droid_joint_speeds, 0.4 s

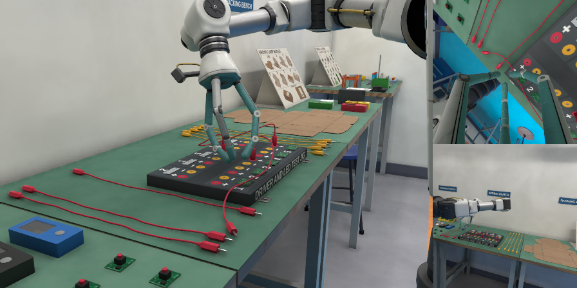R joints 109 50 -107 110 -58 77 -47, 390 -74 893, -36 30 -88, 10 -93 -36, 24, tips 0 -18 199, 16 9 200, -16 9 200. Torso joints 253. Base. Camera 96 605 1102, 43 -87 -25, -90 -44 1

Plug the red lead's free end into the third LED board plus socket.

[-0.25, -0.18, 0.11, -0.11, 0.13, -0.11, -0.65, 0.86, 0.000, 0.000, 0.000, 0.000, 0.000, 0.000, 0.000, 0.000, 0.000, 0.001, 0.000, 0.000, 0.000]
